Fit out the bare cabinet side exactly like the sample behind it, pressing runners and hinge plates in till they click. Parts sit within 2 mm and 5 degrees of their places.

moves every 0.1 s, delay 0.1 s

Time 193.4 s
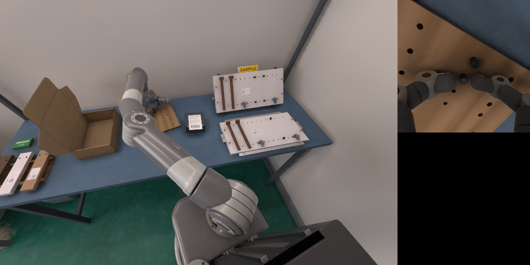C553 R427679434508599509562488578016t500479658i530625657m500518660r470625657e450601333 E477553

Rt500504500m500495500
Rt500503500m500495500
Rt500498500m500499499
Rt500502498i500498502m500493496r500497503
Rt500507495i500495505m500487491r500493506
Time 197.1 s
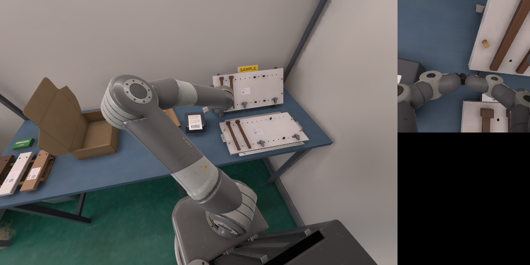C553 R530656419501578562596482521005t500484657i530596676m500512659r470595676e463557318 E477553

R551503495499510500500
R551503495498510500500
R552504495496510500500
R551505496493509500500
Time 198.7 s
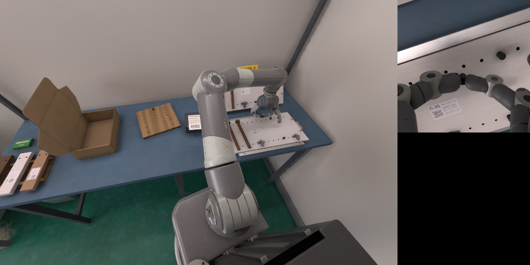C553 R604672414512599499598488485005t500484657i530596676m500512659r470595676e512583365 E477553

hold
hold
hold
hold
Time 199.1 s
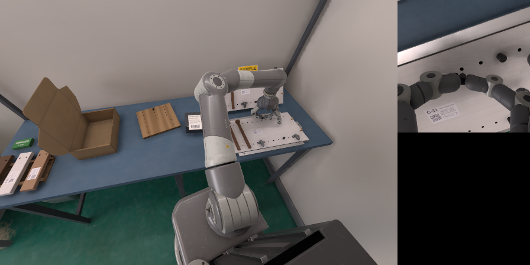C553 R604674414512599498598487485005t500484657i530596676m500512659r470595676e513584366 E477553

R500502501
R500505501
R501506501
R501505500
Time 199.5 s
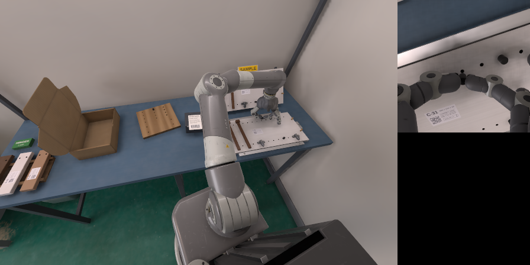C553 R604675415512599498598488485005t500484657i530596676m500512659r470595676e513585366 E477553

R500504500t500511493i500498500m500484491
R499505500e500505502
R500506500e500505502
R500506500e500504502
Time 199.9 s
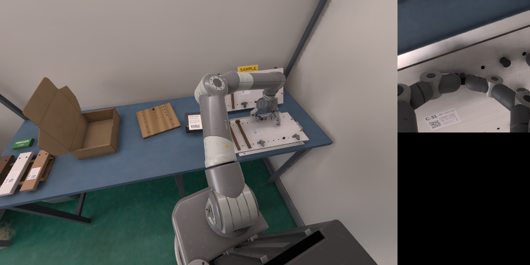C553 R605677415512599498598488485005t500484657i530594676m500512659r470595676e513586367 E477553

Re501502501
hold
hold
hold
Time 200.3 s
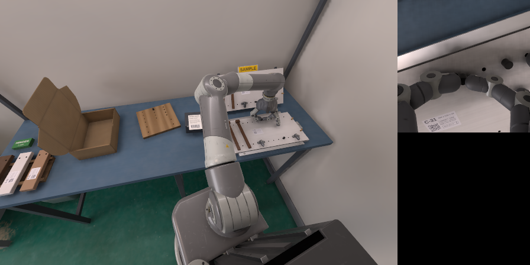C553 R605678415512599498598488485005t500484657i530594676m500512659r470595676e513587367 E477553

R500503500
R500505500
R500504500500500501500
hold
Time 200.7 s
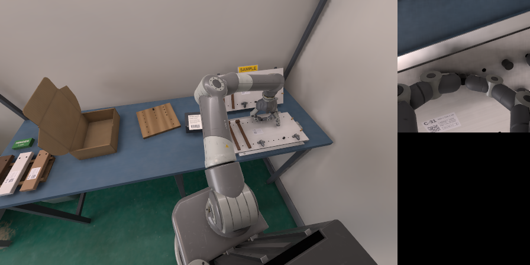C553 R605679415513599498598487485005t500484657i530595676m500512659r470595676e513588367 E477553

hold
R500501500t500506497m500491496
R500499500t500500501m500499500r500499500
Rt500498500m500501500r500499500
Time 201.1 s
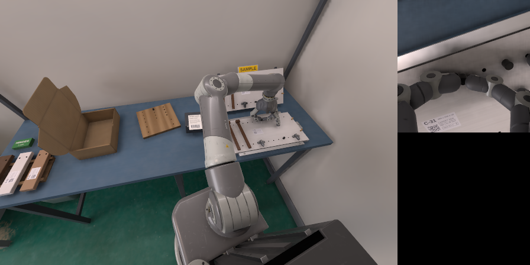C553 R605679415513599498598487485005t500484657i530595676m500512660r470595676e513588367 E477553

Rt500497499m500502499r500501500
Rt500496499m500503499r500501500
Rt500495500i500509496m500506500r500506497
Ri500513494r500508496
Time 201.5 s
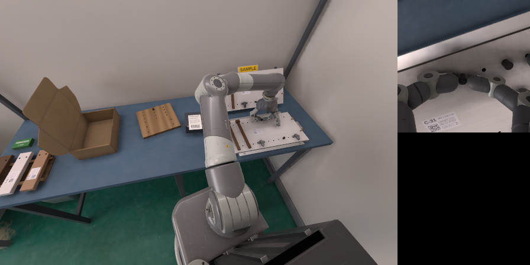C553 R605679415512599498598488485012t500480657i530595676m500515660r470597675e514587367 E477553

Rt500498500i500520488r500522486
R499499500i500517489r500520487
R499493499500499500500t500500501i500515489r500517488
R498485498501498500500t500500501i500510492
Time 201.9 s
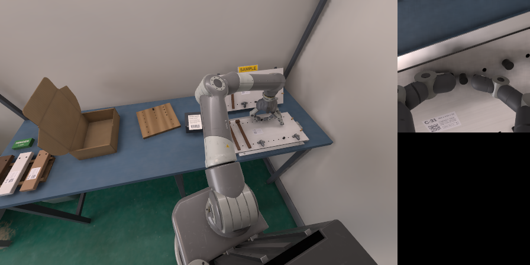C553 R604678415512599498598488485019t500478657i530616664m500520660r470617663e514587367 E477553

R492474492506495500500i500506495r500505496e486475489
R486467486511491500500
R481465482514489499500
R479468480514488499500
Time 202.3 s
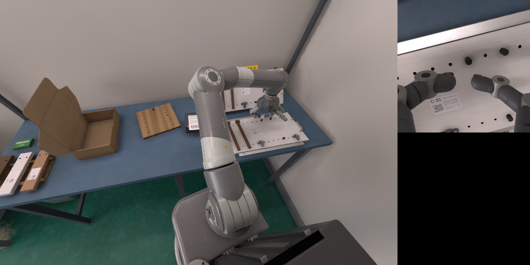C553 R600667411512599511599489494019t500477658i530624657m500520660r470624657e508576362 E477553

R479471480514487498500
R479472480515487497500e487454458
R476473479514487497500
R472473480512486496500
